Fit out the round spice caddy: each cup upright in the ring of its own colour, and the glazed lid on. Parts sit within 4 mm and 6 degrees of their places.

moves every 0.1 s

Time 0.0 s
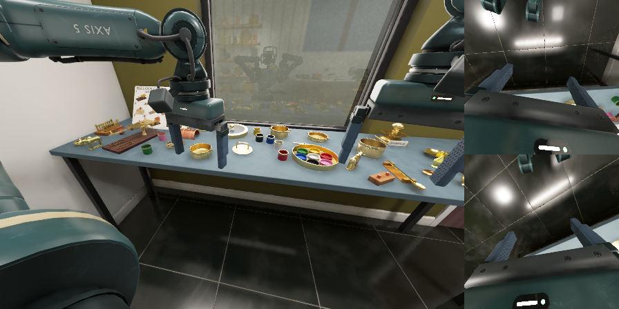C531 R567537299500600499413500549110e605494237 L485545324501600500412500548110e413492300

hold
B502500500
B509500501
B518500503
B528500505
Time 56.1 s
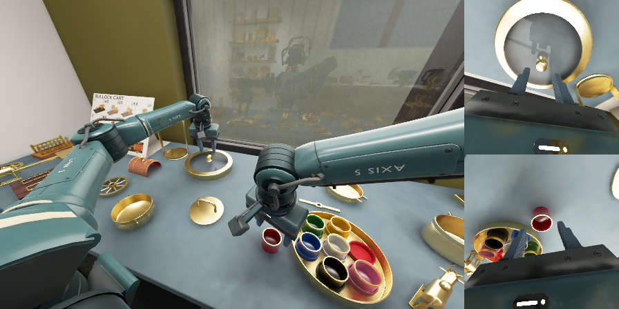C531 R529587305515598515429500570062e580502264 L477583399503598520401500516046e427540332

R499514501
R499517500
R499516500500500500490
R500513499
R500509500
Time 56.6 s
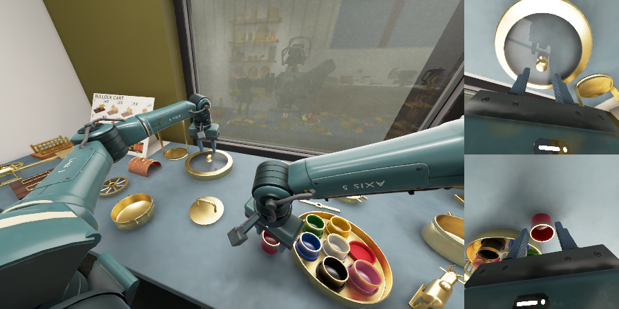C531 R529595305515598515429500570052e579506267 L477583399503598520401500516046e427540331

hold
hold
R500500500500500500460
R500500500500500500460
R500500500500500500460
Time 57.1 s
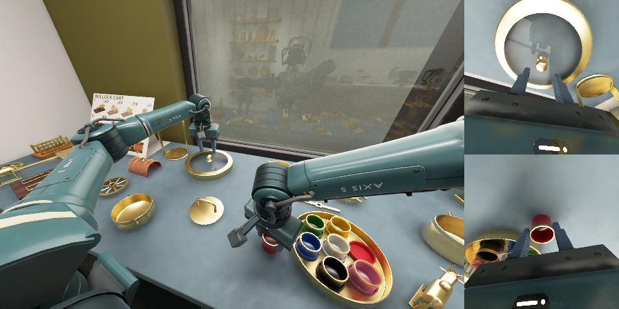C531 R529596305515598515429500570045e579507268 L477583399503598520401500516046e427540332

R500500500500500500490
R500498500500500500490
R501486500500502500490
R505473500500504500500
R517466499500508500500
R531467497500513500500e521482478
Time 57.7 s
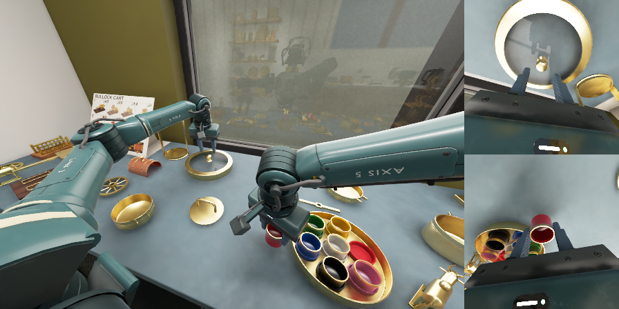C531 R532586305516598514433500575045e582502264 L477583399503598520401500516046e427540332

R541475495500516500500e526485475
R545485494499517500500e527491476
R546493495499518500500
R546497495500517499500
R546499495500516499500
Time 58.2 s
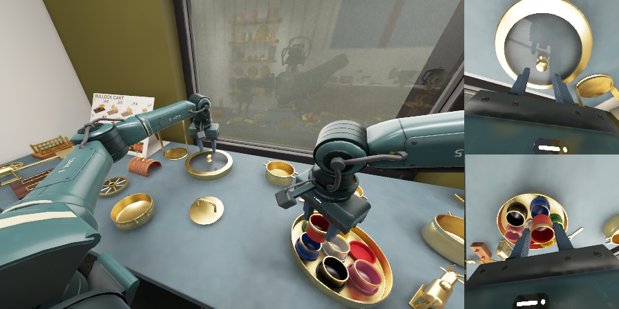C531 R555579302519598508459500591045e596498251 L477583399503598520401500516046e427540331

R547501495500516500500
R550504494500517500500e523503478
R550507494500516499500e521504479
R541509495500512499500e517506485
R530511497500508500500e513507491
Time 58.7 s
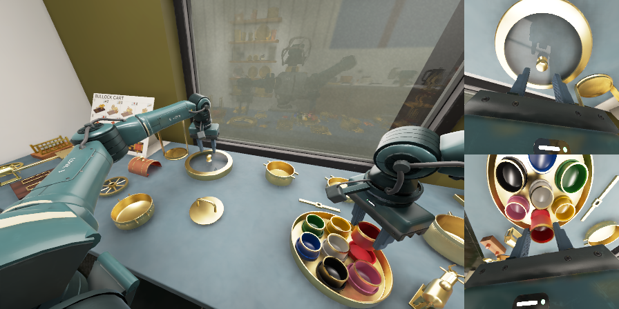C531 R580581298520598503487500599045e608500240 L477583399503598520401500516046e427540332

R516507499500504500500
hold
hold
R499500500
R499502500 L500501500
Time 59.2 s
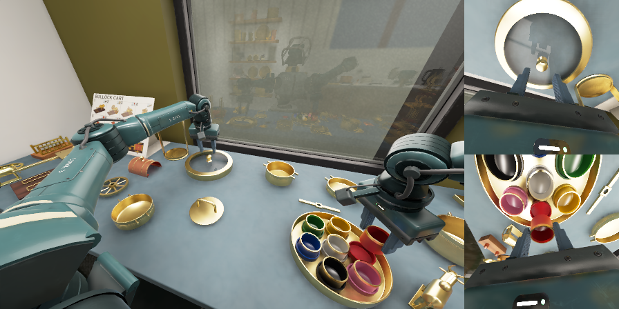C531 R584584298521598502490500600045e610502239 L477584399503598520401500516046e427540331

R497509501 L501508499
R494517502 L501517499
R495520501 L501520500
R498518500 L500519500500500500486
R500514500 L500514499
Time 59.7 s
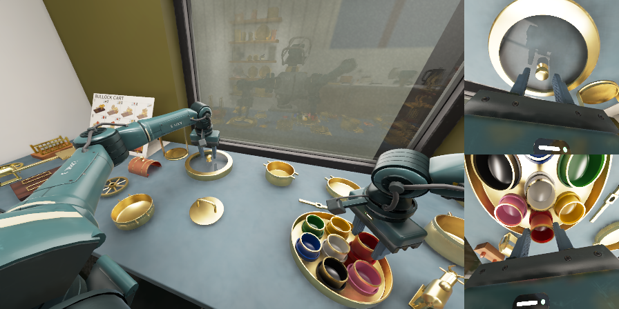C531 R582591298521598502490500600045e610505243 L477591399503598520401500516041e426543331

R500512500 L500510499
R500509500 L500505500
R500506500
R500503500
hold
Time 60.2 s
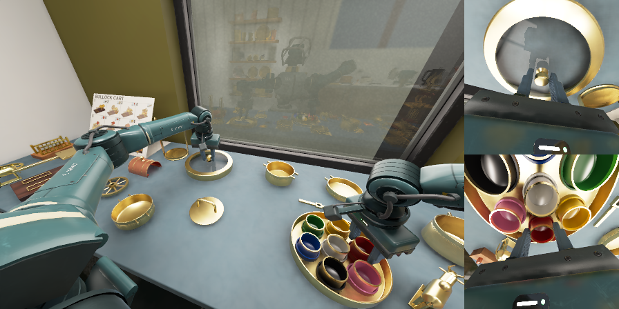C531 R582595299521598502490500600045e610507245 L477594399503598520401500516032e426544331

L500500500
hold
R500500500
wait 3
R500500500500500500510 L500500500500500500468
R500500500500500500507
hold
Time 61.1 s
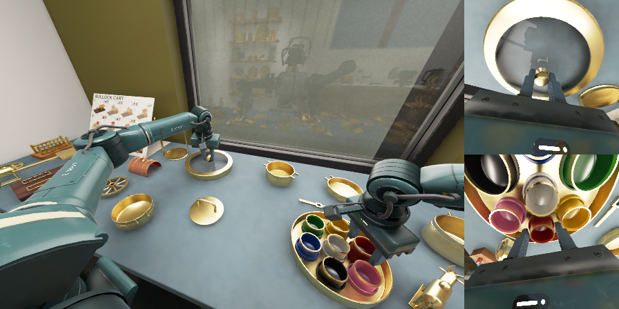C531 R582595298521598502490500600052e610507244 L477594399503598520401500516025e426544331

hold
L500499500
R500491500 L501489499
R500479500 L503475498500501500500
R504466497 L511464489501502500500
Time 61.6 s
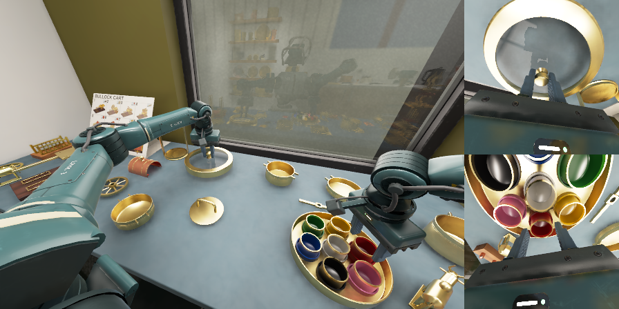C531 R582589298521598502490500599052e610505243 L478587398503598520401500517025e426543331

R511457494 L519461478501503500500
R522458489 L528467470500504499500
R533467484e514492463 L533476465500505499500
R542480479e517499460 L536484462500505500500
R547491477e522511460 L536488462500505501500
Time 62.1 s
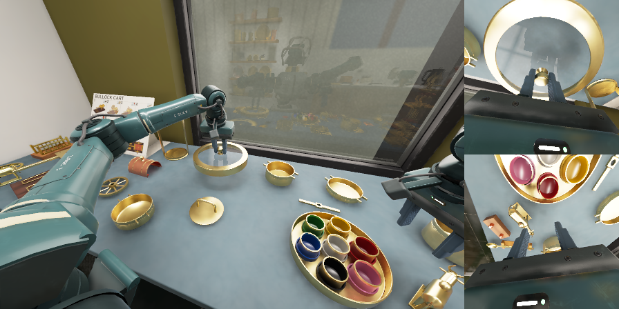C531 R598572290520598502490500599052e616501226 L494574381505598521403500524025e428538332

R549499476e525523461 L536492461499505501500
R548504476e523528463 L537494460499505500500
R547508477e520530465 L537496460500505500500
R547510477 L537497461500505500500
R539514481 L537499461500506500500
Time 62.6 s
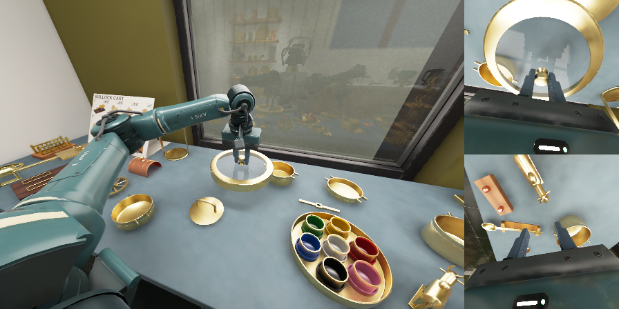C531 R623576278520598502490500599052e627515205 L514572359506598520406499533025e437536334

R528515486e507521483 L536500460500506499500
R515511492e505517490 L536500460499505499500
L536500461499505500500
R500500500 L536501461500506500500
L537502461500506499500
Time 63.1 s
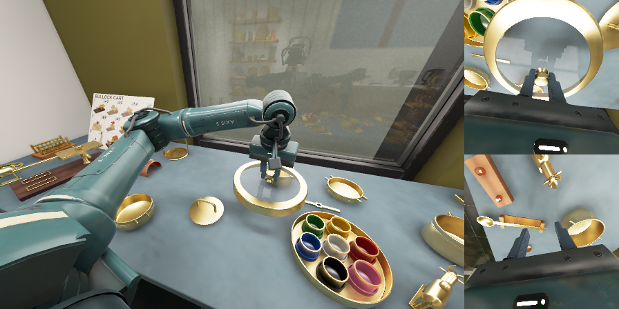C531 R628580275520598502490500599052e629521200 L531573340508598519409499542025e454535336

L537502461500505500500
L537502460500506500500e539494496
L536502460500505500500
L536502461500504499500
L536503461500504499500
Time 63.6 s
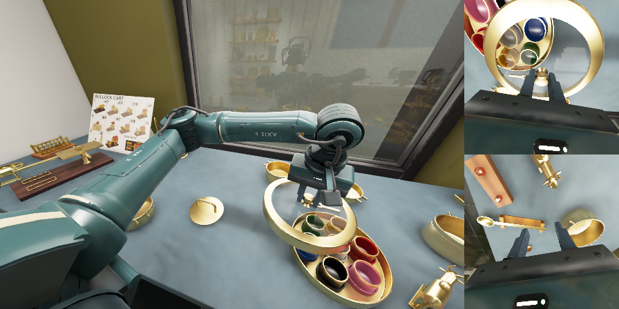C531 R628580275520598502490500599052e629521200 L553575316510598518414500551025e476533333

L536505461499504499500
L530507467500504500500
L523509475500503500500
R500500500 L513506486
hold
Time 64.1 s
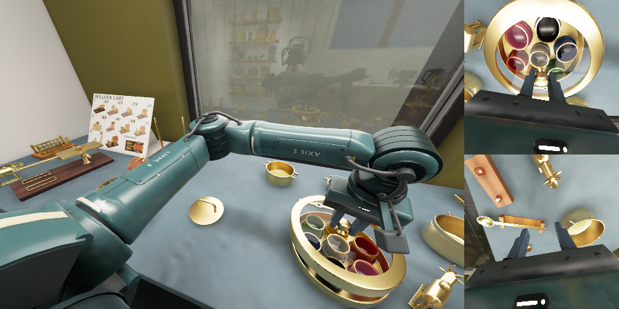C531 R628580275520598502490500599052e629521200 L565579303511598518416500555025e492534327

hold
hold
hold
L502502498
L504505497
L504508497
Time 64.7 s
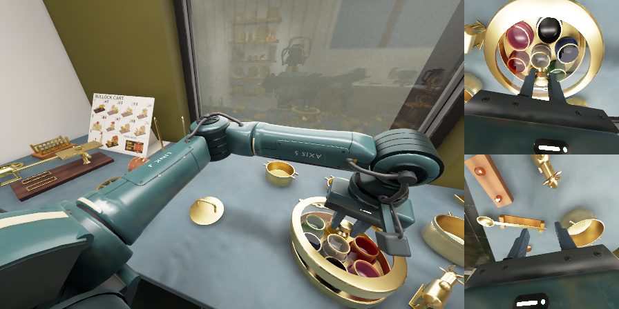C531 R628580275520598502490500599052e629521200 L566580303511598517416500555025e493534326

L503510497
L501512498
L500512499
L499509500
L500507500
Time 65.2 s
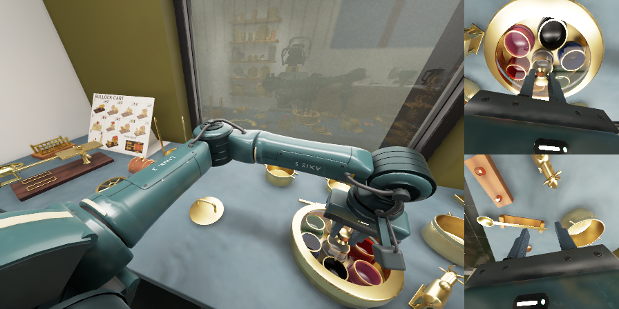C531 R628580275520598502490500599052e629521200 L567586302511598517416500555025e494538326

L500506500
L500505500
hold
L500500500
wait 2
L500501500500500500517
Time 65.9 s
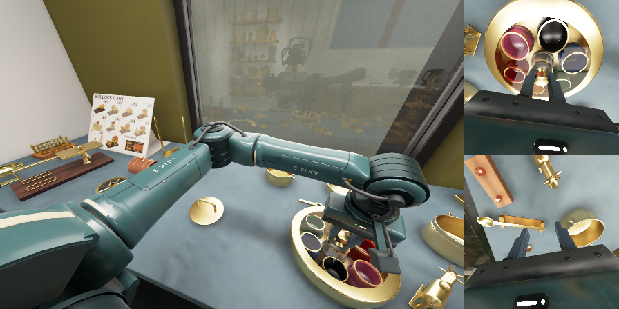C531 R628580275520598502490500599052e629521200 L567588302511598518416500555025e494539326

hold
hold
hold
hold
hold
L500493500
